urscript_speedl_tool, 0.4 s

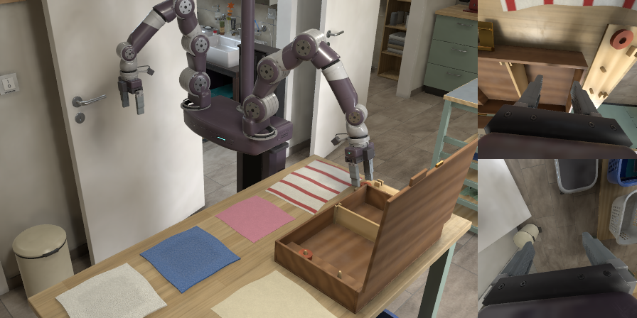R -419 718 1763, 0 100 0, 70 0 -72, 94. L 415 824 1383, 16 96 -21, 80 0 60, 56. Base. Camera 953, 0 47 88, 100 0 0

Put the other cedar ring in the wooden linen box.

speedl(in_tool([0.001, 0.000, 0.000, 0.00, 0.00, 0.00]), a=5) # right
rq_move(0) # right
speedl(in_tool([0.056, 0.170, -0.007, -0.17, -0.01, -0.58]), a=5) # left
rq_move(94) # left
set_base([0.000, 0.000, 0.000])
